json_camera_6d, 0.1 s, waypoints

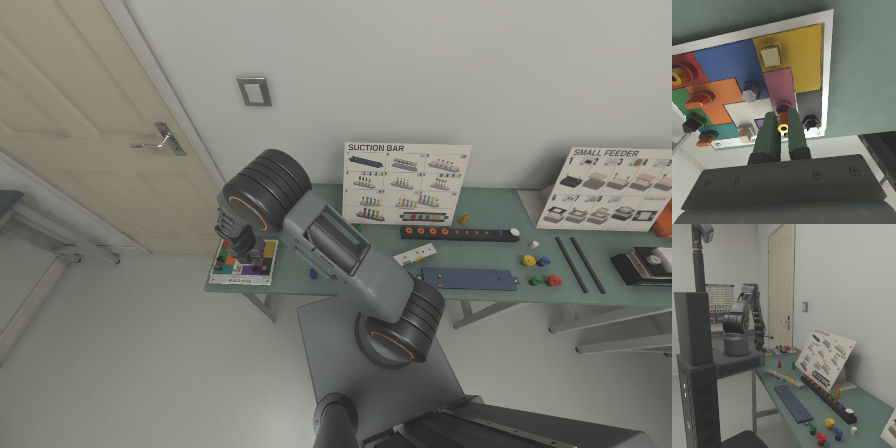R -273 112 795, 0 54 84, 100 2 -1, 12. Base. Camera 785, 0 -54 -84
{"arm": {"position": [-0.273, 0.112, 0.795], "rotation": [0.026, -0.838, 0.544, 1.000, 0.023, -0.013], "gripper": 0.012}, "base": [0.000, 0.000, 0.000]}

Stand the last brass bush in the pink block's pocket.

{"arm": {"position": [-0.273, 0.113, 0.796], "rotation": [0.025, -0.842, 0.539, 1.000, 0.019, -0.017], "gripper": 0.000}, "base": [0.000, 0.000, 0.000]}
